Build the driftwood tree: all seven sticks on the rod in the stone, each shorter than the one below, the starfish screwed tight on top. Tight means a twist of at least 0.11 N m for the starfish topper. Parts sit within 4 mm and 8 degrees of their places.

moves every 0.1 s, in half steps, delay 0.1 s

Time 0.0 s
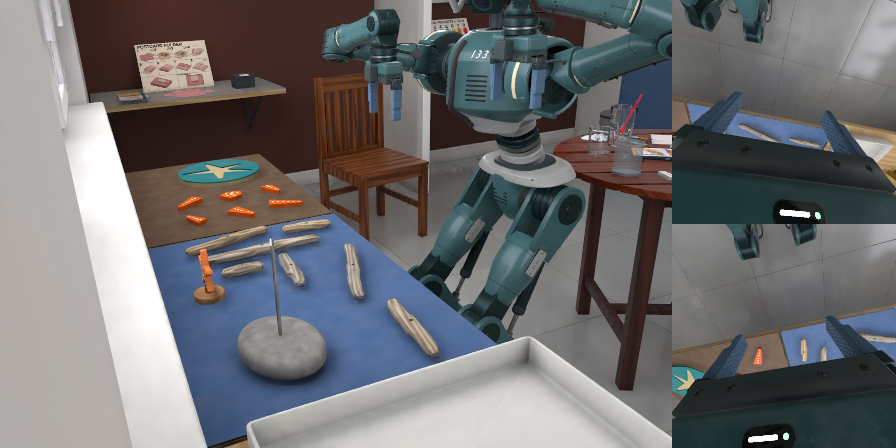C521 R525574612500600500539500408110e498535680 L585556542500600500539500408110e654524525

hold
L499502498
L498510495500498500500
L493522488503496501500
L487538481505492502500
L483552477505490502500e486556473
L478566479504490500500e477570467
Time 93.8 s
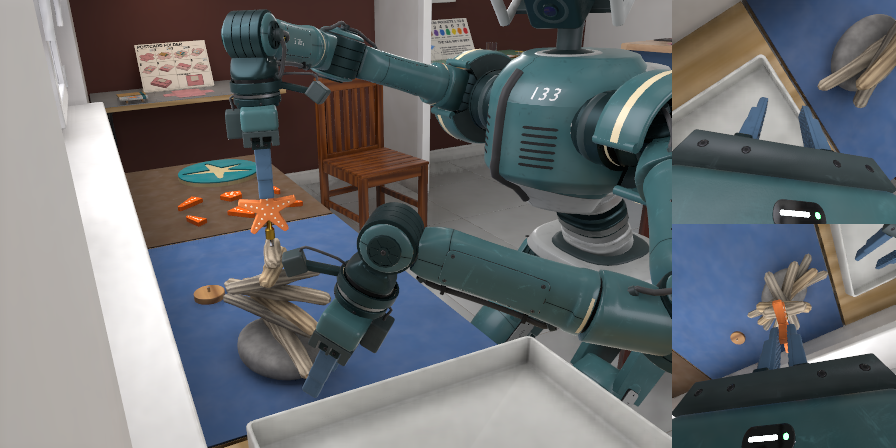C521 R469568449500600500514500401011e497526518 L488611399461591515538501592044e580579373

hold
hold
hold
R500504500
R500508500
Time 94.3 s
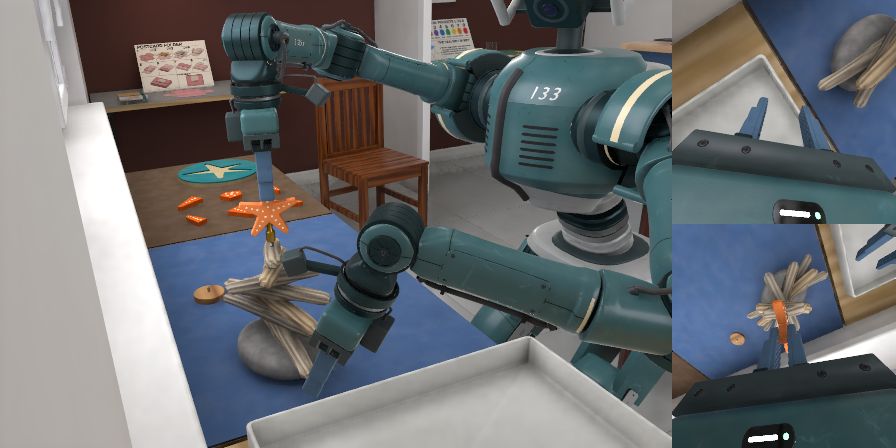C521 R470569449500600500514500401011e497525518 L488611399461591515538501592044e580579373

R500510500
R500506500500504500500
R498504501500524500500
R498504501500550500500
R498504501500580500500
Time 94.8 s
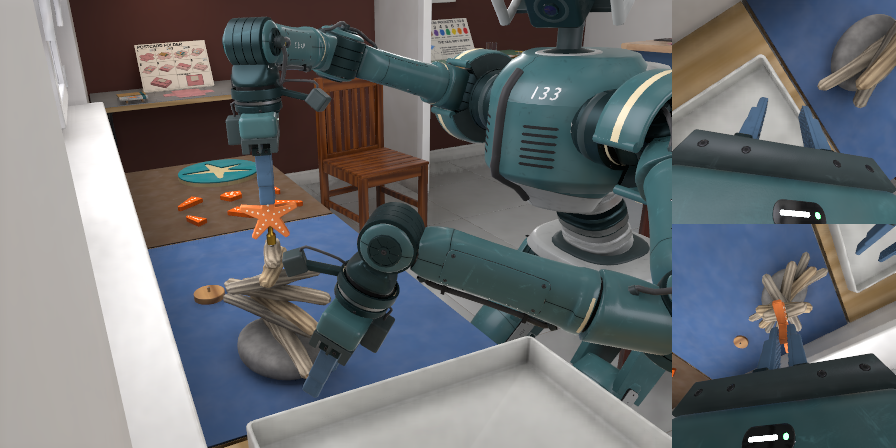C521 R470570449500600500496500400011e497526518 L488611399461591515538501592044e580579373

R497504499500600500500
R497504499500610500500
R498504501500612500500
R498504501500612500500
R498504501500610500500
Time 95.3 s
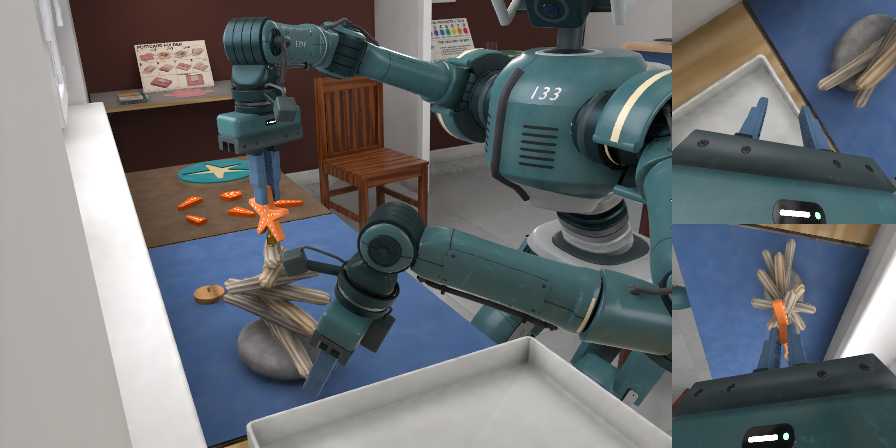C521 R470570449500600500415500447011e498524518 L488611399461591515538501592044e580579373

R498504501500592500500
R497504499500570500500
R497504499500540500500e504492500
hold
hold
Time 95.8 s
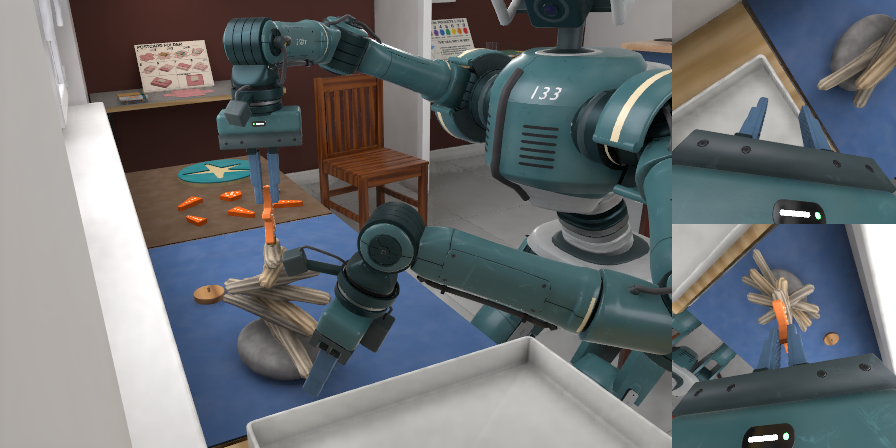C521 R470570449500600500400500497011e499522518 L488611399461591515538501592044e580579373

hold
R498504501500500500540
R498504501500500500540
R498502501500500500540
R500498500500500500540
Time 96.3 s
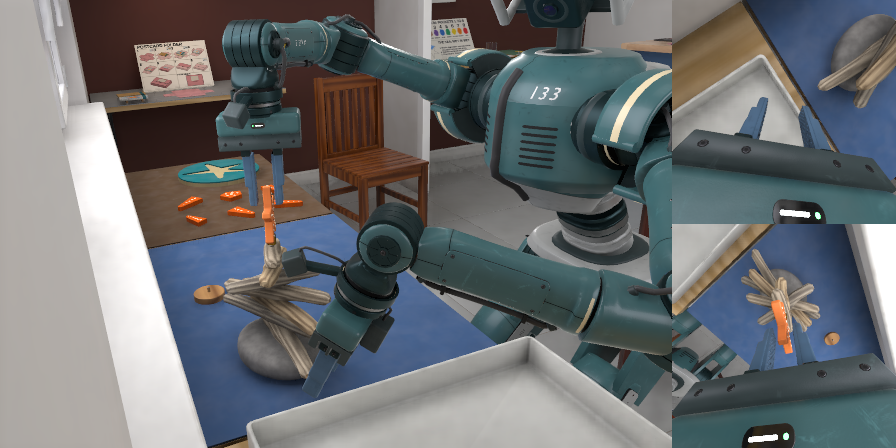C521 R469571449500600500400500497034e499522518 L487611399461591515538501592044e580579373

R500498500500500500540
R501500497500500500540
R500500500500500500540
R500500500
hold
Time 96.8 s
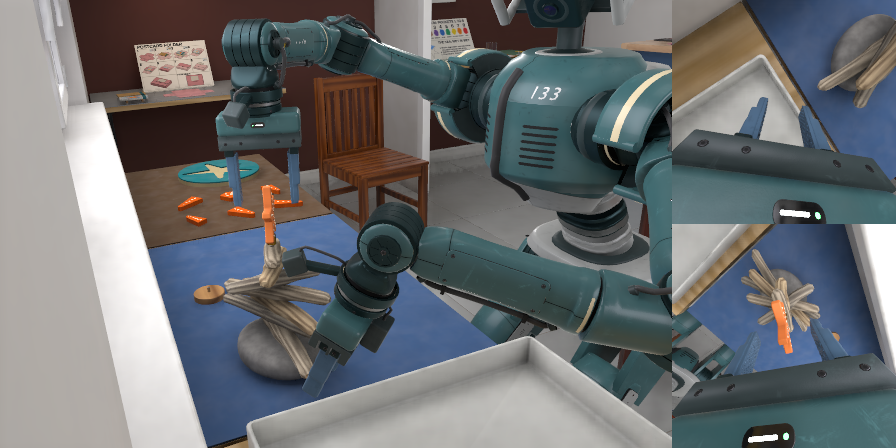C521 R469571449500600500400500497079e499522518 L488611399461591515538501592044e580579373

hold
hold
hold
R504504509500496500500
R514512527500488500500
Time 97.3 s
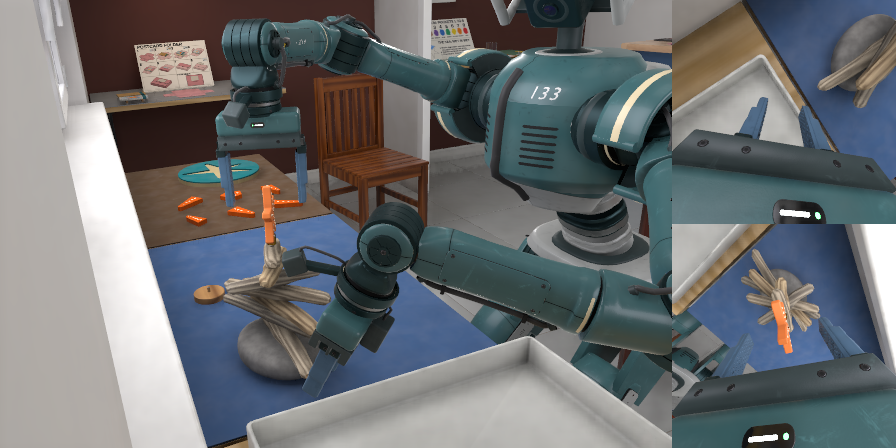C521 R470571450500600500400500496092e498522519 L488611399461591515538501592044e580579373

R527518543498484501500
R541520550498482501500
R557514540500482500500
R570506524502482499500
R568502496502482499500
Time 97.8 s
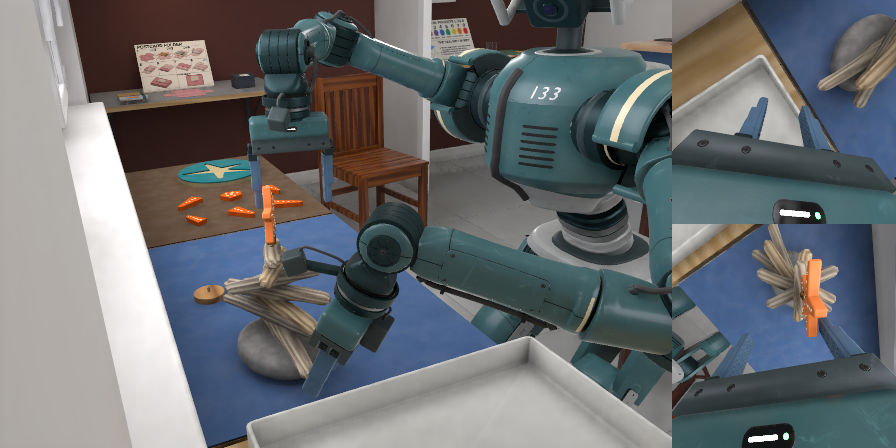C521 R482575460499600500402499480092e495520534 L487611399461591515539501592044e580579373

R555500467500482500500
R528500444499482498500
R494500437501482497500
R460502450502482499500
R436502473500480500500
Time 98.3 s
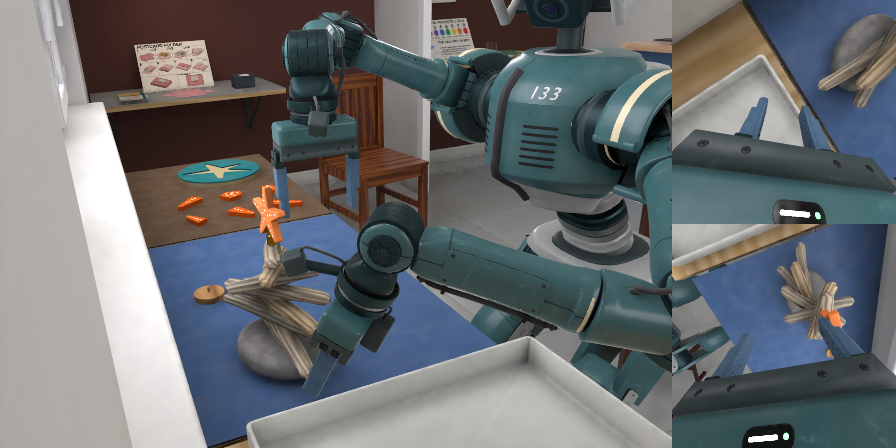C521 R486575448500600501407500464092e497522521 L488611399461591515538501592044e580579373

R427502508498480501500
R432500543498482501500
R457500567498482501500e482494563
R491500578501482502500
R526500569501482502500
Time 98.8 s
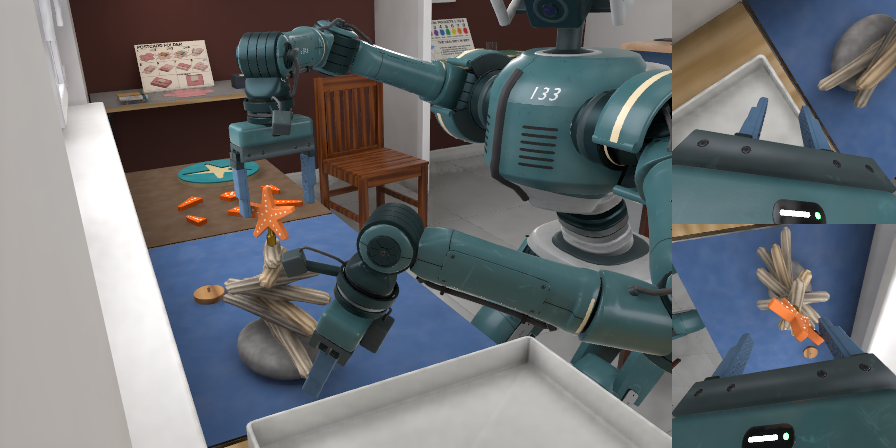C521 R473575459500600500415500448092e494523531 L487611399461591515539501592044e580579373

R553498547500484500500
R565500513500482500500
R560500478502482499500
R537500451502482499500
R509500435499482498500
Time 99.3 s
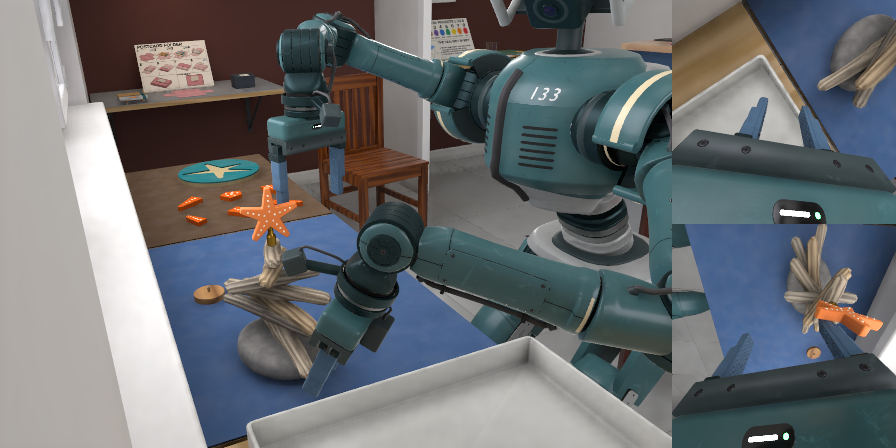C521 R486575460499600500424499435092e494521534 L488611399461591515538501592044e580579373

R474500441499482498500
R443502460500482500500
R425502489500482500500
R424502527500482500500
R443500555498482501500
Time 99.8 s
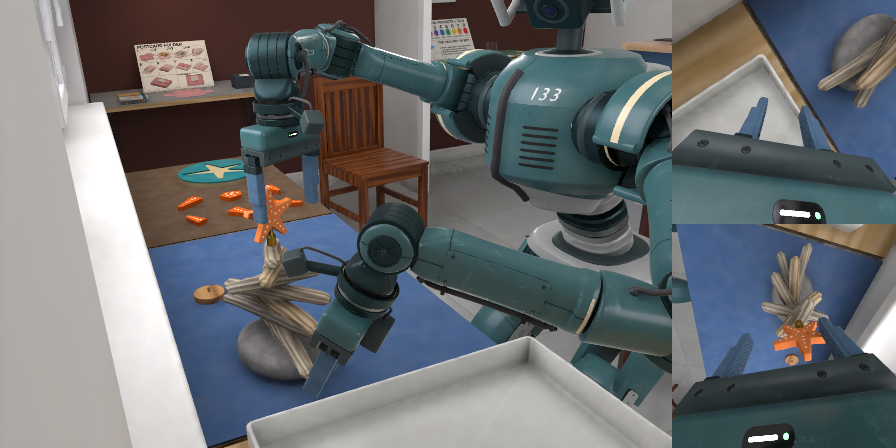C521 R472575453500600500437500423092e495526525 L488611399461591515538501592044e580579373

R473500573499482503500
R507500571501482502500
R540500557500482500500e494486570
R558500527500482500500
R564500492500482500500
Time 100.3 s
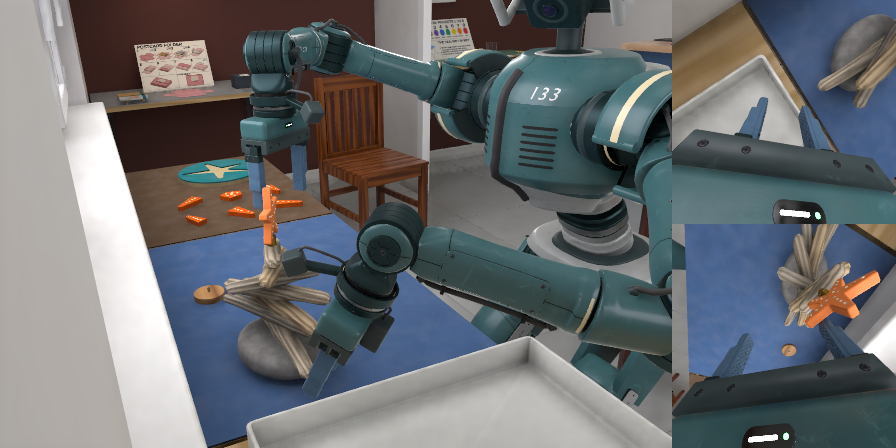C521 R476576468499600499450499413092e492524542 L487611399461591515538501592044e580579373

R548500459502482499500
R520500437502482499500
R486500434500482500500
R454502446499482498500
R430502474499482498500
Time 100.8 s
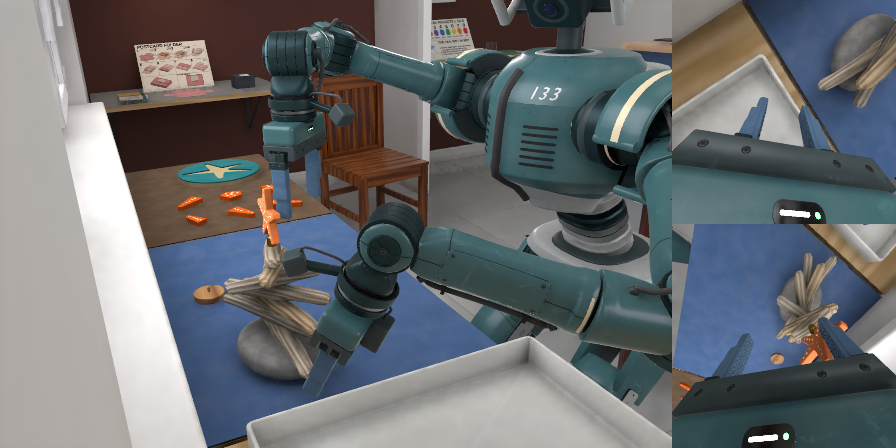C521 R478575455500600500466500406092e494526528 L488611399461591515538501592044e580579373

R420502507500482500500
R432500539499482503500
R456500565499482503500
R492500571498482501500
R524500564500482500500
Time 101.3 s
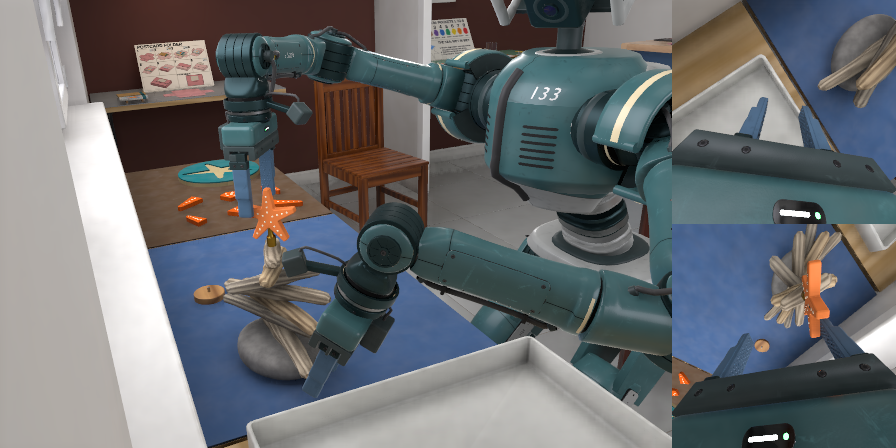C521 R465576465500600499482499402092e492528535 L487611399461591515538501592044e580579373

R549500537501482502500e497488554
R563500503501482502500e503486521
R557500471502482499500e505492481
R536500443501482497500e507498447
R500500430499482498500
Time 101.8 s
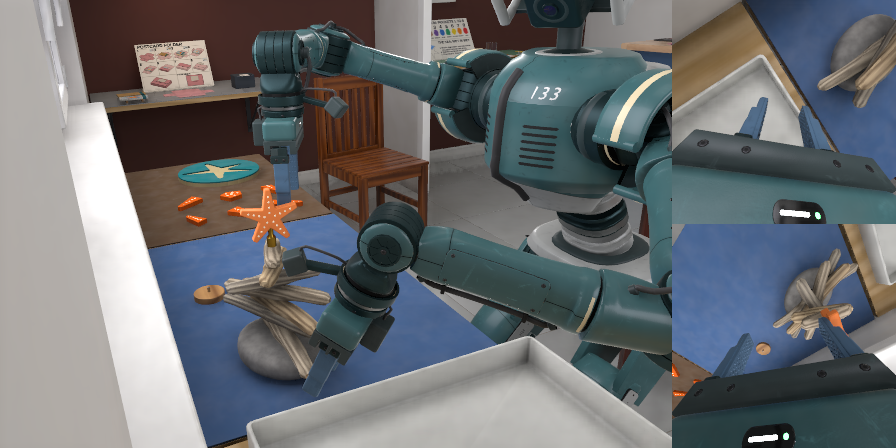C521 R477576464500600500499500400091e492526537 L488611399461591515538501592044e580579373

R466500432500482500500
R441502454500482500500
R431502482500482500500
R435502507498482501500
R448500521498482501500
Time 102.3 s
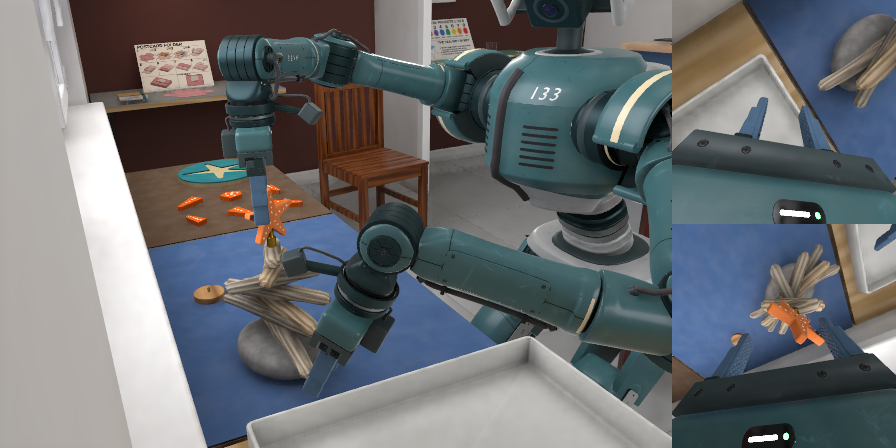C521 R463576455500600500516500401092e494530523 L488611399461591515538501592044e580579373

R478496510498486501500
R518492486
R545488467501498502480
R549488463
R536492473
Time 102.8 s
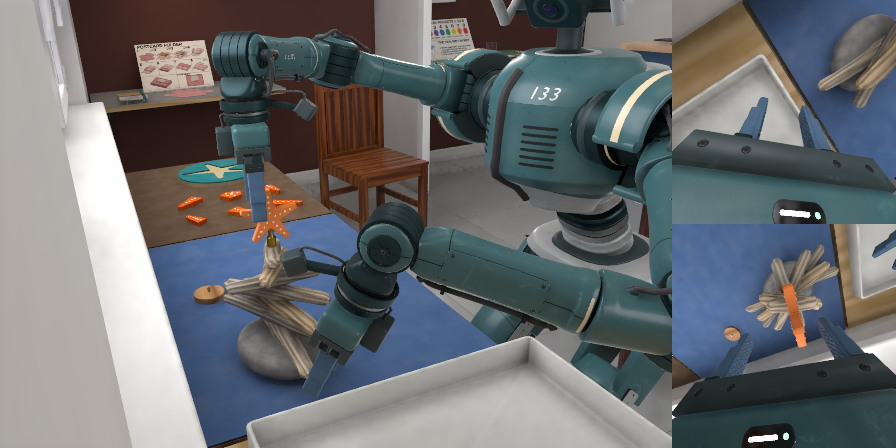C521 R467574451500600499522499403092e495529520 L488611399461591515538501592044e580579373

hold
R504498498
hold
R500500500500500500460
R500500500500500500460
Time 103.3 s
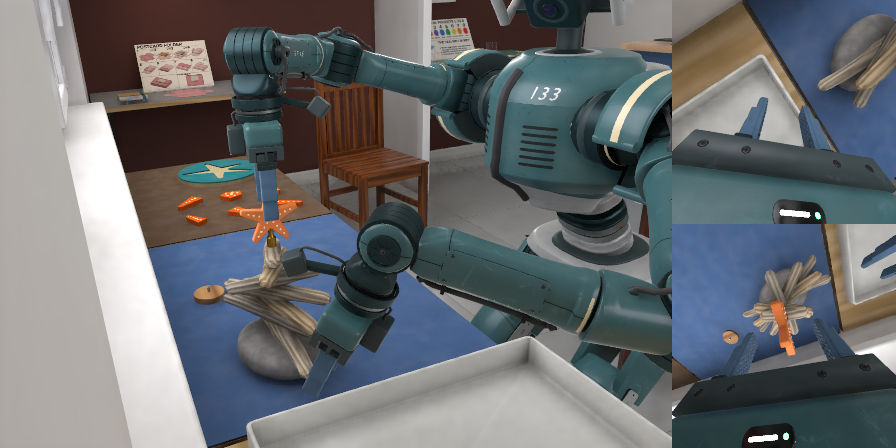C521 R469573449500600499522499403070e496528519 L488611399461591515538501592044e580579373

R500500500500500500460
R500500500500500500460
R500500500500500500460
R500500500500500500460
R500500500500500500466
